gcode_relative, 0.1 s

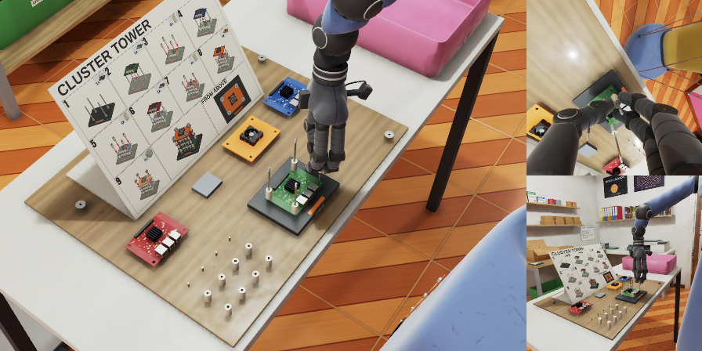R 540 -93 98, -15 18 -97, -92 35 20, 0, tips 0 -11 177, 15 15 179, -15 9 177. Camera -79 463 1088, 51 -35 -78, -57 -82 0

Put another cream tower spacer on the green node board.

G91 G1 X0.0 Y-0.7 Z-8.0 A0.0 B0.0 C0.0 S0.3
